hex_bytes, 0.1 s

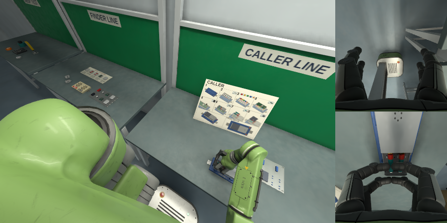R 287 711 199, -18 97 13, -52 2 -85, 1, tips 18 -9 127, 18 8 127, -18 6 129, -18 -6 130. L -490 655 261, 0 100 0, 61 0 79, 126, tips 18 74 147, 18 -74 147, -18 -74 147, -18 74 147. Base. Camera 750, 0 78 62, 100 0 0

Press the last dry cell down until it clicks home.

7EF7F57B9800800800FFF800800800800800800800800800800800800800800800800800800000800800800800800800800800800800800800800800800
